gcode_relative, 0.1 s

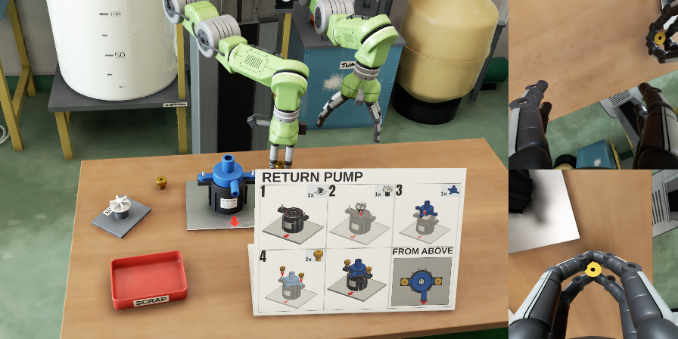R 520 -79 904, 0 -1 -100, -91 41 0, 0, tips 19 -3 146, 18 4 146, -18 6 146, -18 -6 147. L 521 102 987, 2 -11 -99, -57 -82 8, 126, tips 18 74 147, 18 -74 147, -18 -74 147, -18 74 147. Base. Camera 1517 -556 1833, -70 29 -65, 33 94 5

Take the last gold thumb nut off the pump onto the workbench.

T1 G91 G1 X0.9 Y0.4 Z-4.5
